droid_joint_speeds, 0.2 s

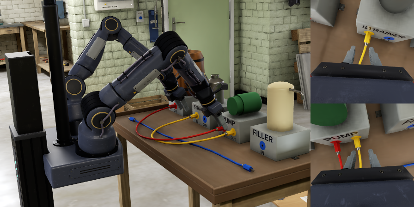R joints 6 47 22 93 103 -39 68, 609 -145 90, 48 -4 -88, -8 -100 0, 34. L joints 2 42 12 98 105 -35 75, 592 178 90, 47 10 -88, 20 -98 0, 37. Torso joints 502. Base. Camera -349 -1688 681, 38 89 -26, 91 -40 -5

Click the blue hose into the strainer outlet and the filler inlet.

[-0.03, -0.27, -0.14, 0.22, 0.02, -0.18, 0.61, 0.66, -0.14, -0.25, -0.15, 0.27, 0.04, -0.29, 0.71, 0.66, 0.000, 0.000, 0.000, 0.00]
